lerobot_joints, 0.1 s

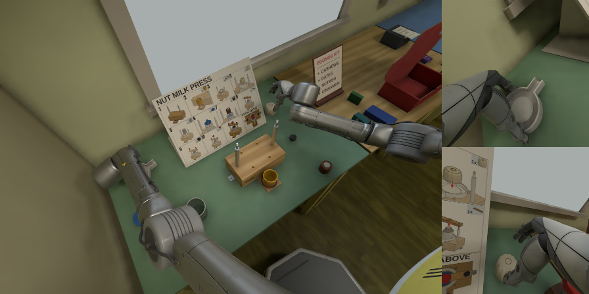R joints 33 18 -34 69 -9 -53 83, 800 -197 82, 33 19 -93, 84 -50 20, 80, tips 11 3 134, 26 99 135, 7 99 135, -11 43 71. L joints 46 29 -7 31 45 -44 -24, 787 478 24, 0 0 -100, -99 13 0, 93, tips 9 6 134, 25 -105 137, 6 -101 135, -11 -45 63. Torso joints 887. Base. Camera 238 307 789, 53 -20 -83, -46 -89 -7
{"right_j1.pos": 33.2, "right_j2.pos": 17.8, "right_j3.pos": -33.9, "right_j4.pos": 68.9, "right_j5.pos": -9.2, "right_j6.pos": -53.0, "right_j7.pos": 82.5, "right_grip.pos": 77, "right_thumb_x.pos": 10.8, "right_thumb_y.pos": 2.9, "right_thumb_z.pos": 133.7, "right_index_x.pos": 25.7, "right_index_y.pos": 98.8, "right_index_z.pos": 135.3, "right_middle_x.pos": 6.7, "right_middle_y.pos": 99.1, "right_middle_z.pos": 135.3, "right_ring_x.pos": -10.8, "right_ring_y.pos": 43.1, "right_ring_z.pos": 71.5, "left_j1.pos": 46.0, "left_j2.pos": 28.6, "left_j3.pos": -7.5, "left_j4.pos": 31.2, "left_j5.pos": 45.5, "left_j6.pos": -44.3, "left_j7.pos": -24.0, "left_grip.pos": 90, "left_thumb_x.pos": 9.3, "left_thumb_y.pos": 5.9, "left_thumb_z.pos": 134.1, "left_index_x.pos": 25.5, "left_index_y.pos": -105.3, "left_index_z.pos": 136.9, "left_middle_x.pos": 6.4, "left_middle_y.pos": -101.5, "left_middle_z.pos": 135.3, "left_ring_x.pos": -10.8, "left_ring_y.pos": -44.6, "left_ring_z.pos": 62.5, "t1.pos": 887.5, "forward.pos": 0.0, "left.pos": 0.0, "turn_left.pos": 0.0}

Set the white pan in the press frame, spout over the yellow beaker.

{"right_j1.pos": 33.2, "right_j2.pos": 17.8, "right_j3.pos": -33.9, "right_j4.pos": 69.0, "right_j5.pos": -9.3, "right_j6.pos": -53.0, "right_j7.pos": 82.5, "right_grip.pos": 77, "right_thumb_x.pos": 10.4, "right_thumb_y.pos": 2.5, "right_thumb_z.pos": 134.0, "right_index_x.pos": 25.8, "right_index_y.pos": 99.4, "right_index_z.pos": 135.3, "right_middle_x.pos": 6.7, "right_middle_y.pos": 99.1, "right_middle_z.pos": 135.3, "right_ring_x.pos": -10.8, "right_ring_y.pos": 43.0, "right_ring_z.pos": 71.5, "left_j1.pos": 43.9, "left_j2.pos": 29.1, "left_j3.pos": -6.8, "left_j4.pos": 36.7, "left_j5.pos": 43.7, "left_j6.pos": -47.2, "left_j7.pos": -21.6, "left_grip.pos": 75, "left_thumb_x.pos": 9.2, "left_thumb_y.pos": -15.0, "left_thumb_z.pos": 136.9, "left_index_x.pos": 25.1, "left_index_y.pos": -101.0, "left_index_z.pos": 137.7, "left_middle_x.pos": 6.4, "left_middle_y.pos": -91.5, "left_middle_z.pos": 135.1, "left_ring_x.pos": -10.8, "left_ring_y.pos": -45.6, "left_ring_z.pos": 60.5, "t1.pos": 887.5, "forward.pos": -0.1, "left.pos": 0.1, "turn_left.pos": 0.0}
